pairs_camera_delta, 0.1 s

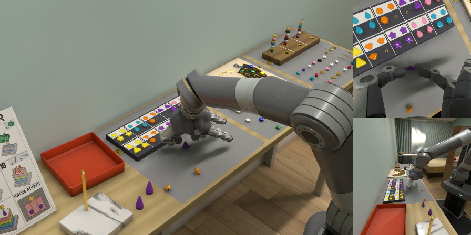R 29 66 1439, -7 49 87, 96 -19 19, 28, tips 0 -27 158, 30 125 157, 0 24 160, -30 124 157. Base. Camera 939, 5 -80 -59

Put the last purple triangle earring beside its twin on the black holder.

position x=+0 y=+1 z=+1 rotation rx=+0.3 ry=+0.0 rz=+0.1 thumb thumb_x=+0 thumb_y=+0 thumb_z=+0 index index_x=+0 index_y=+0 index_z=+0 middle middle_x=+0 middle_y=+0 middle_z=+0 ring ring_x=+0 ring_y=+0 ring_z=+0 | base forward=+0 left=+0 turn_left=+0.0
